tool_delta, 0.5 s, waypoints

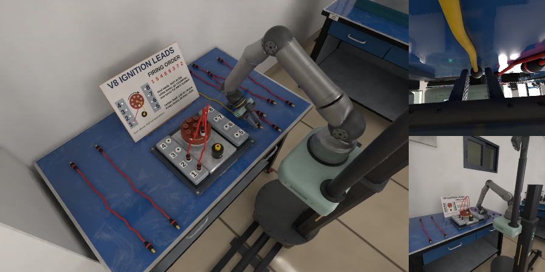R 258 951 726, 65 57 -49, 60 0 80, 26. Base. Camera 1768, 0 82 57, 100 0 0

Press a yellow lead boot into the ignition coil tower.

R479503493501503501474 B500500500
